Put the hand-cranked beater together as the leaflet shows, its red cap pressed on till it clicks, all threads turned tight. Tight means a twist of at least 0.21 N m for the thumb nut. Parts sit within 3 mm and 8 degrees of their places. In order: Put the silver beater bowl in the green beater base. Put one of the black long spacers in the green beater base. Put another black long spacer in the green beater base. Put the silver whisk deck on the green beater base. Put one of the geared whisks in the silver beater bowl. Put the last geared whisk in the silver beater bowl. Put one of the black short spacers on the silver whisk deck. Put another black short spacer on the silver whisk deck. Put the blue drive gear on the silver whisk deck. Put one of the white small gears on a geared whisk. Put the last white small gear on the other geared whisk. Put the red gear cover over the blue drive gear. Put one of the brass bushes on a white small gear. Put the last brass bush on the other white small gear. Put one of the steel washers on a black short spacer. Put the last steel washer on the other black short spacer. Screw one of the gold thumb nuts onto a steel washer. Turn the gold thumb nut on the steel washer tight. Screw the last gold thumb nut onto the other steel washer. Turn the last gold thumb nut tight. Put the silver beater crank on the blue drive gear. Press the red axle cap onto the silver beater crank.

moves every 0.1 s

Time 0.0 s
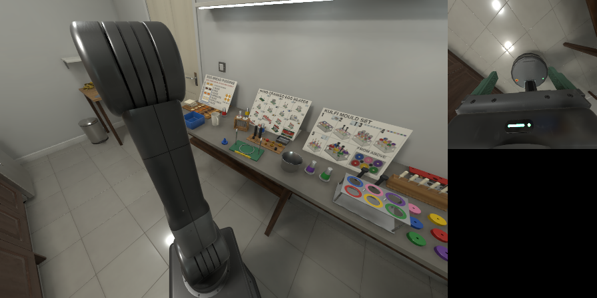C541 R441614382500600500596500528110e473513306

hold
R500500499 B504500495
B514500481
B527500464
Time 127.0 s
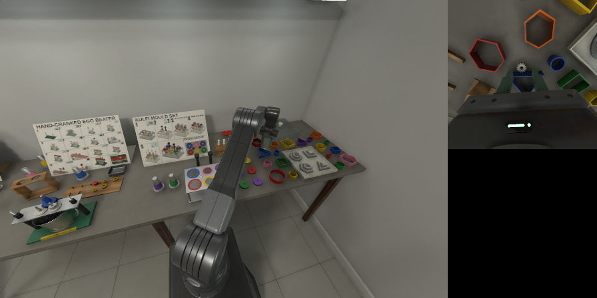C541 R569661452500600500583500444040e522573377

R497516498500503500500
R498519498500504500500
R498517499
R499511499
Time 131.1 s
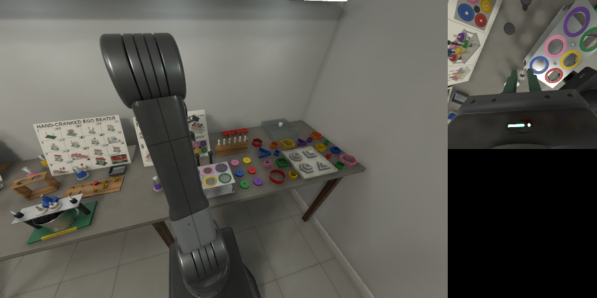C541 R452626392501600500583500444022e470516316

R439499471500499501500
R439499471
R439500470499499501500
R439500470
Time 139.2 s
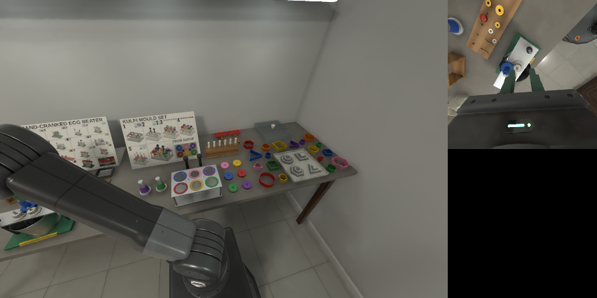C541 R319622324500600500586500449030e404547296

B505438501
B505436500
B505437500
B504440500
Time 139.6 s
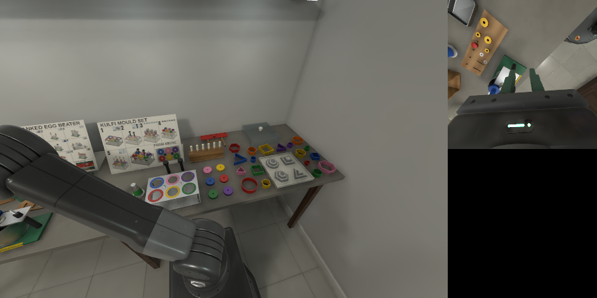C541 R318622324500600500586500449030e406547297

B504445500
B503453500
B503464501
B502475500
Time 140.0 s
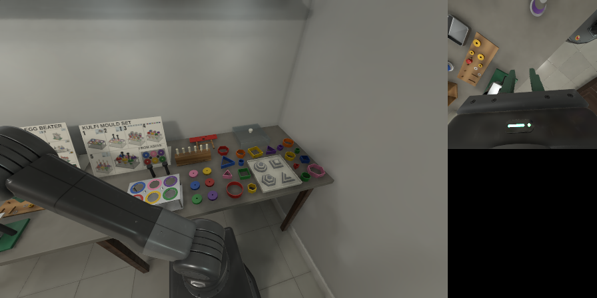C541 R318622324500600500586500449030e405547297

B501487500
hold
hold
hold
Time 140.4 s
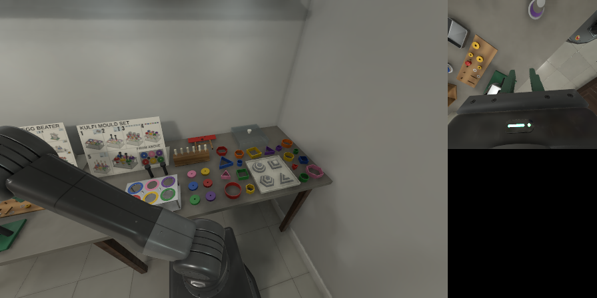C541 R318622324500600500586500449030e406547297

hold
hold
hold
hold
R507498503500501500540
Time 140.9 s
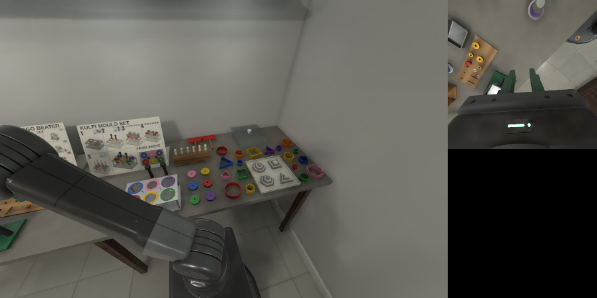C541 R319622324500600500586500449030e406547297

R514496509500502500540
R526496517500503501540
R536497524500504501540
R543498528500505500540
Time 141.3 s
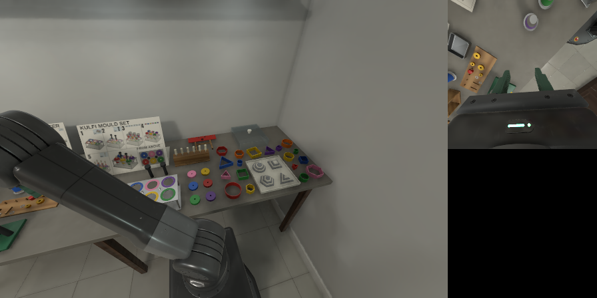C541 R328621331499600500584500445064e414540300

R545499529501506500540
R545499530501506500540
R545499530500506500500
R545499530500506500500
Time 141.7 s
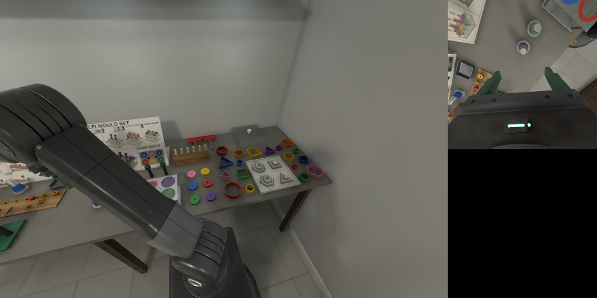C541 R345621343499600500579501439095e426531305

R545499530501505500500
R545499531501505500500
R544499532501506500500
R543499533501506500500
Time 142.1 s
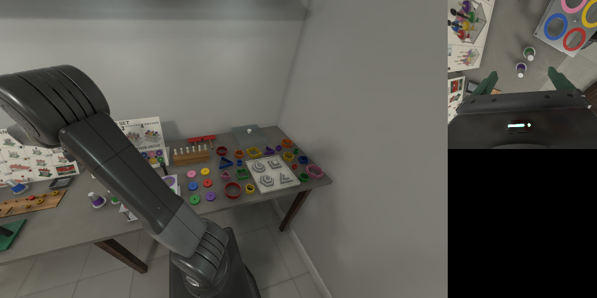C541 R366621359499600501573502431110e436525309

R543499533500506500500
R543499534500506500500
R542499535501506500500
R541500535501505500500
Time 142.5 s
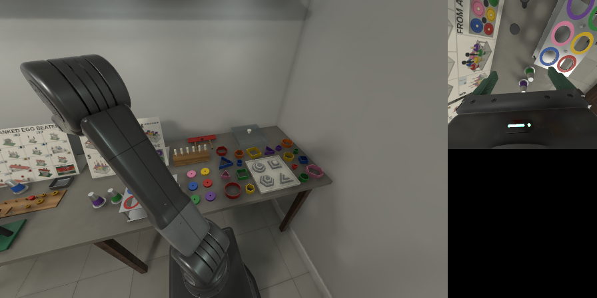C541 R384621374498600502566502425110e444523314

R540499536501505500500
R540499536501506500500
R540499537501506500500
R539499538501506500500
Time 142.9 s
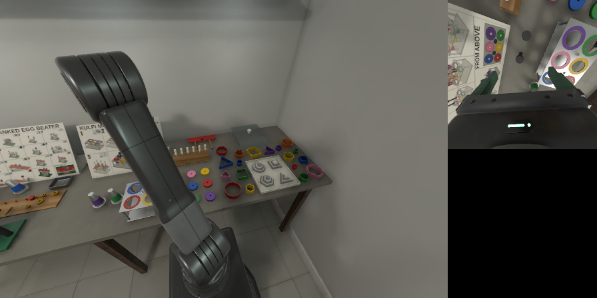C541 R401621391498600503560503420110e450522321

R538499538501506500500
R537499539501506500500
R536500540501506500500
R535500541501506500500
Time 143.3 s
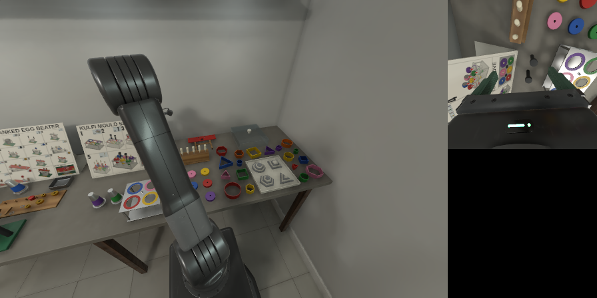C541 R416621409498600503552504415110e454525330

R534499541501506500500
R534499541501505500500
R533500542501505500500
R532500543501506500500
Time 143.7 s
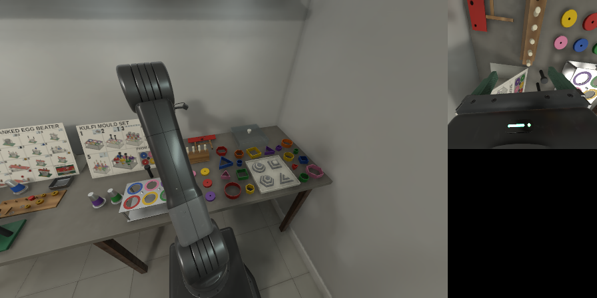C541 R430621427498600504545505411110e457530342

R531500543501506500500
R531502543501506500500
R530505543501506500500
R529511543501505500500
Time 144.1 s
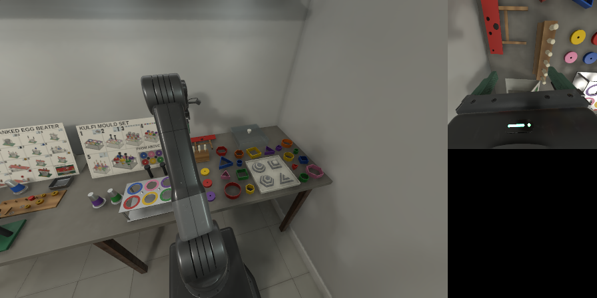C541 R443622447498600505536505407110e460540356

R528516541501505500500
R526524537501505500500
R523531533501504501500
R519538527501504500500
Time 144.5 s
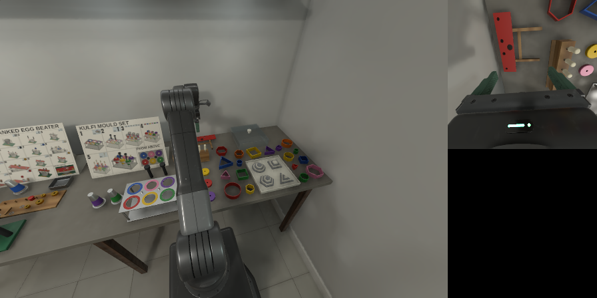C541 R453631462498600505531506405110e463555370

R515541520501503500500
R509542512
R505540506501501500500
R502531503
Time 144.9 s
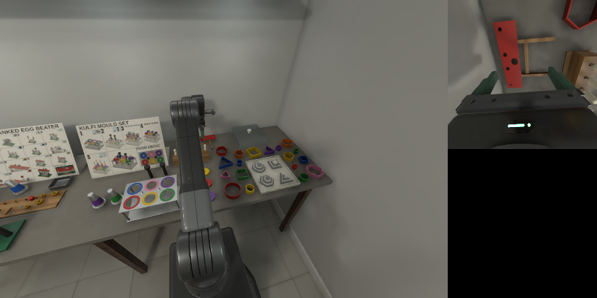C541 R458649470498600506527506404110e464566378

R501520501
R500509499
hold
hold
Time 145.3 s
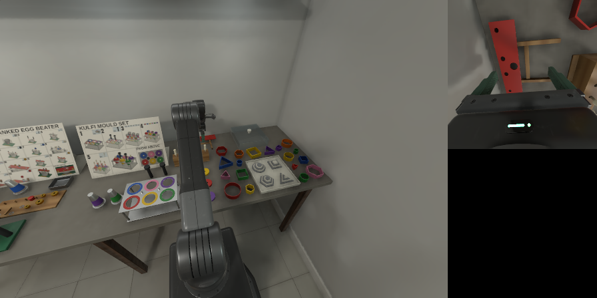C541 R459657471498600506527507404110e464568379

R500499499
hold
hold
hold
R499499498
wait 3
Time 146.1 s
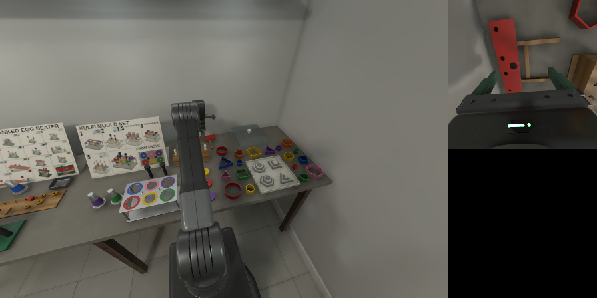C541 R459657471498600507527507404110e464568379

R499505503
R498512507
R497518508
R497519507
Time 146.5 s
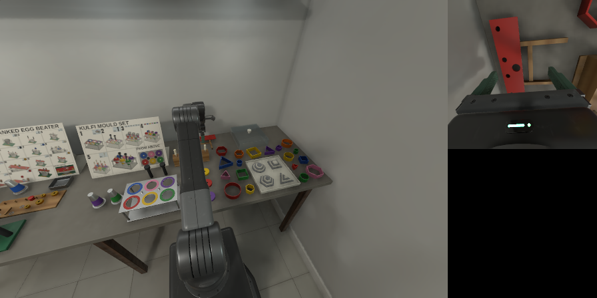C541 R458662473498600506527507404110e463574381

R498518504
R500515501
R500510499
R501506498500500500500
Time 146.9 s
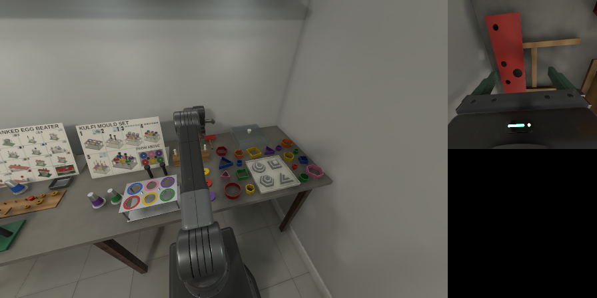C541 R457669475498600506527507404110e463578383

R501502495498500499500
R502499492496500499500
R502497491496500499500
R502497492497500499500
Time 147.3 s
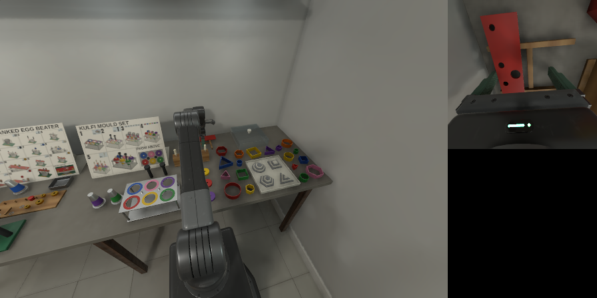C541 R458669472499600502527502404110e463579384

R501497495498500499500
hold
hold
R500499499500500500460
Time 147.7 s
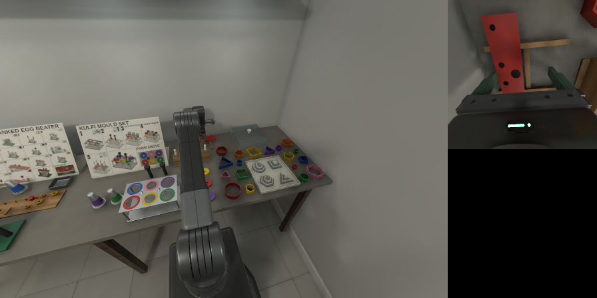C541 R458669471500600500527500404110e463579384

R500499499500500500460
R500499499500500500460
R500499499500500500460
R500499499500500500460
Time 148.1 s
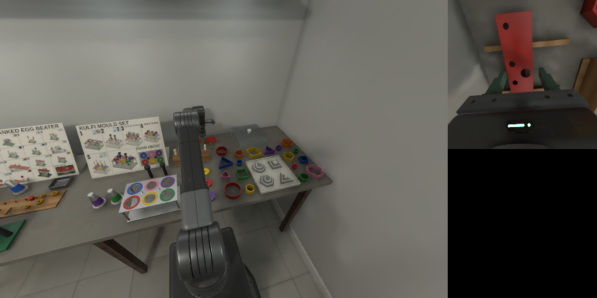C541 R458669471500600500527500404070e462579384

R500499499500500500460
R500499499500500500460
R500499499500500500460
R500499498500500500490
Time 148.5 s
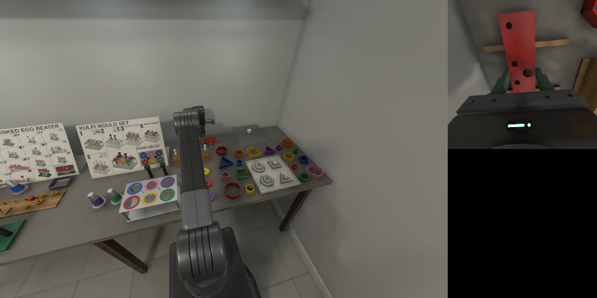C541 R458669471500600500527500404055e462579384

R500499498500500500490
R500499499501500500490
hold
R500499499500500500500
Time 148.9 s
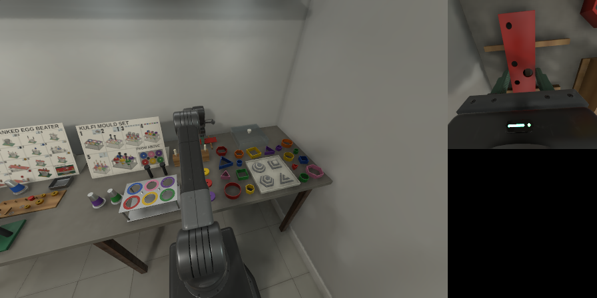C541 R458668471500600500527500404055e462578383

hold
hold
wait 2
R500493499
R500485499
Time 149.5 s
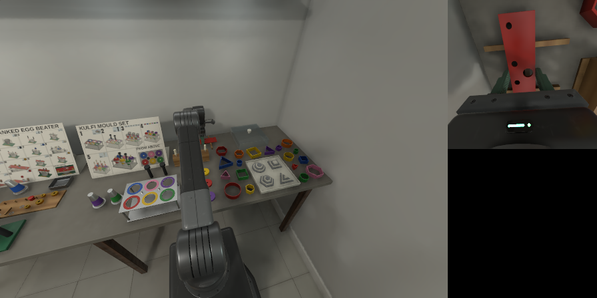C541 R458668471500600500527500404055e463578383

R501471498
R501460496
R501452493
R501451489
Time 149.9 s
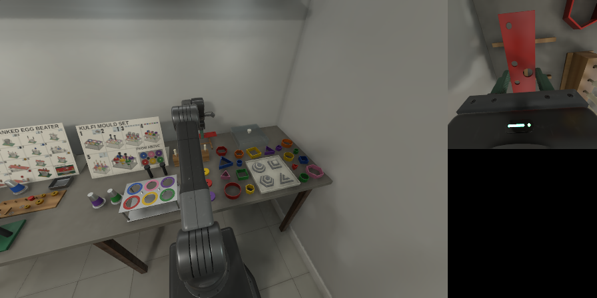C541 R459652470500600500527500404055e463570380

R502452483
R503455476
R504460469
R505466462
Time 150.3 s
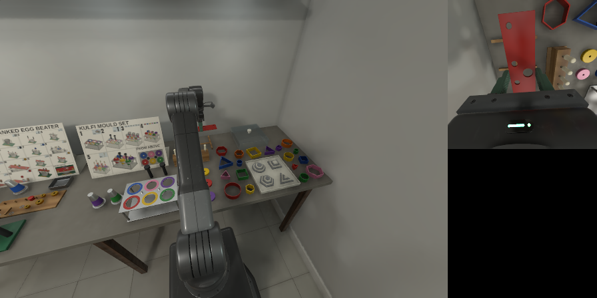C541 R460633460500600500527500404055e465553369

R505476456
R506484453
R506491453
R505496457
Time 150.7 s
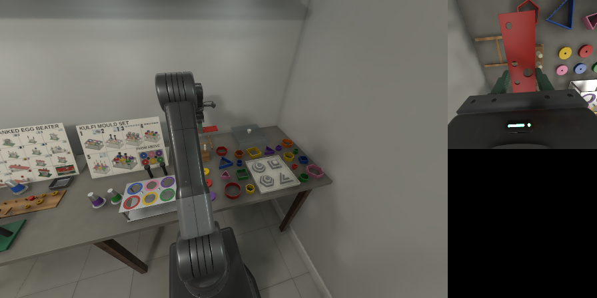C541 R463626441500600500527500404055e469536353

R503501468
R502502481
R501502491
R501500497
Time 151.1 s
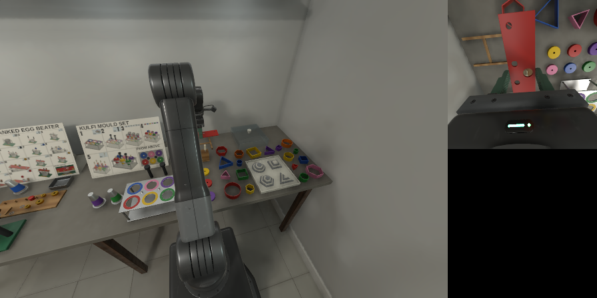C541 R464626432500600500527500404055e470531347

hold
hold
hold
B500503500
B500507500
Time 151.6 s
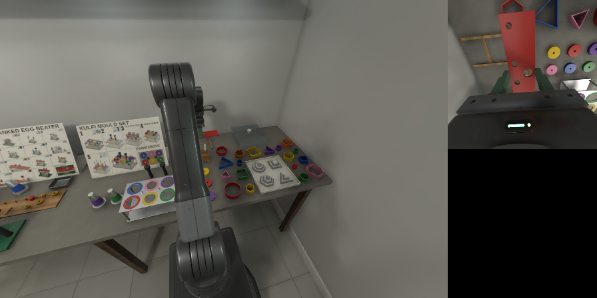C541 R464626432500600500527500404055e469531347

B500512500
B500516500
B499521499
B499526499
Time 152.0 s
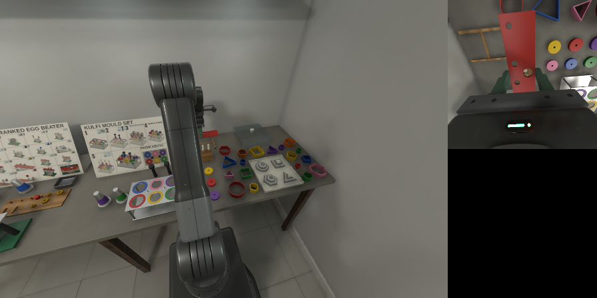C541 R464627432500600500527500404055e469531347

B499531500
B500535500
B500539499
B499544499
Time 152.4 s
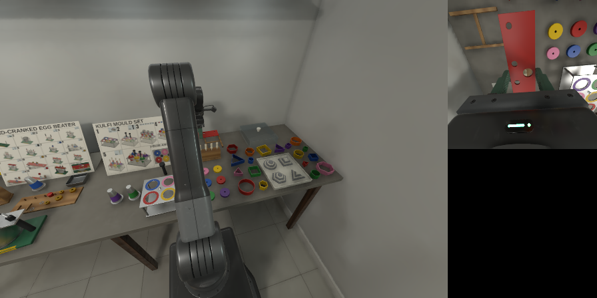C541 R464626432500600500527500404055e469531347

B499548500
B499551500
B499554499
B499558499
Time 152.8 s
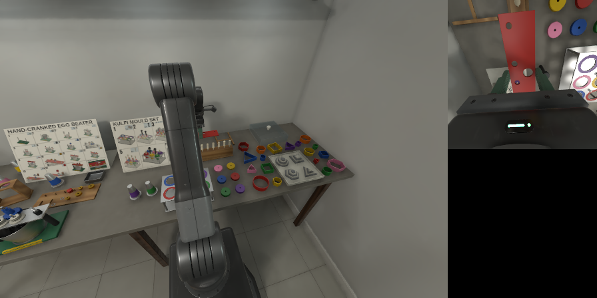C541 R464626432500600500527500404055e470531347

B499561499
B498563499
B498566499
B499568499
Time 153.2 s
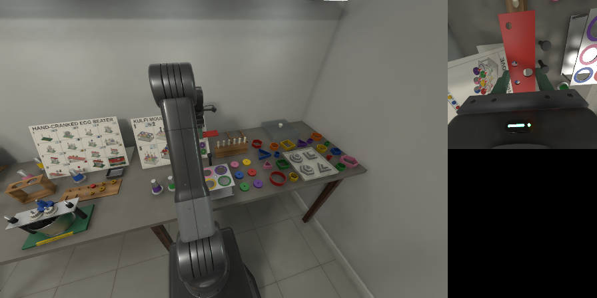C541 R464626432500600500527500404055e469531347

B499570499
B499571499
B499573499
B499574499
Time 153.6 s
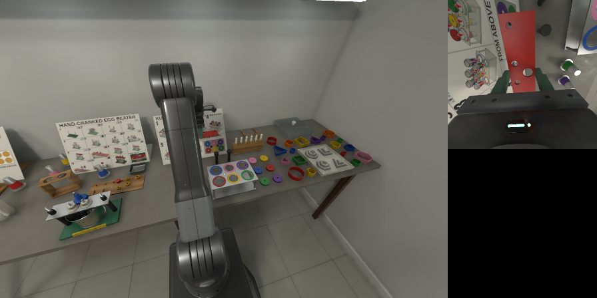C541 R464626432500600500527500404055e466531346

B498574499
B498574499
B498575499
B499575499
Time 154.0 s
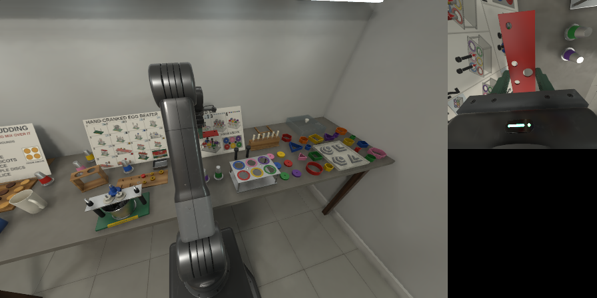C541 R464626432500600500527500404055e470531347

B499574499
R500499499 B499572499
B498571499
B499570499
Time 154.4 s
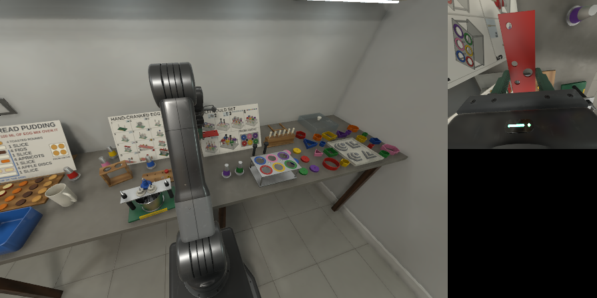C541 R464626432500600500527500404055e466531346

B499568499
B499565499
B499563499
B499561499
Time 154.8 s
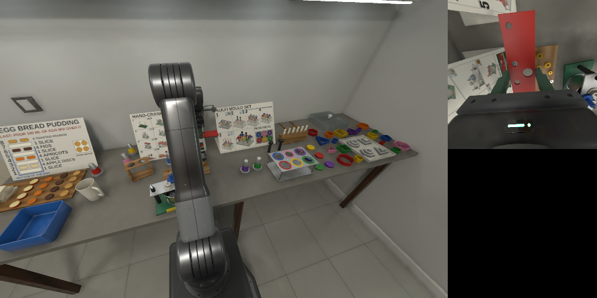C541 R464626432500600500527500404055e467531346

B499558499
B499554499
B499550499
B499547499
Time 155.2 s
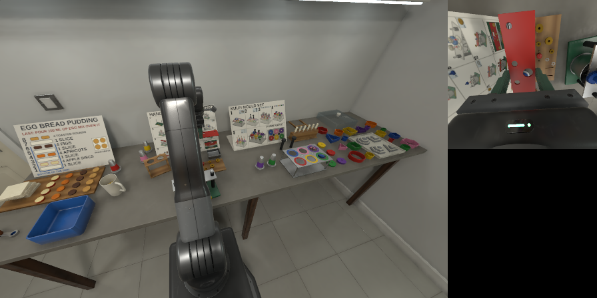C541 R464626432500600500527500404055e468531346

B499543500
B499539500
B499534499
B499530499
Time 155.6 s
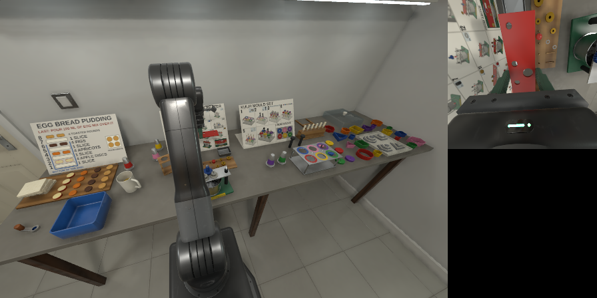C541 R464626432500600500527500404055e470531347

B499525500
B500521500
B500516500
B500511500
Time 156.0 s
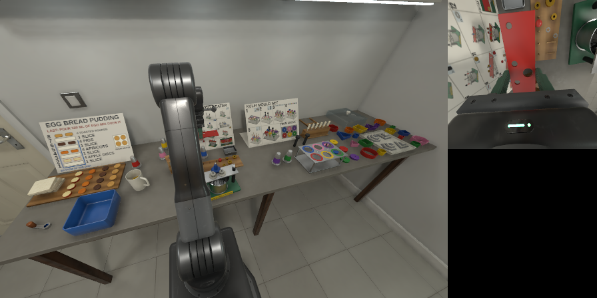C541 R464626432500600500527500404055e470531347

B500506500
hold
hold
R502496497500495500500
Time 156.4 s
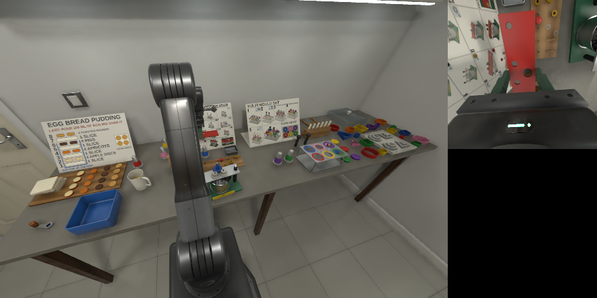C541 R464626432500600500527500404055e470531347

R503494493500489500500
R506494488500478500500
R508495483500469500500
R510496480500463500500
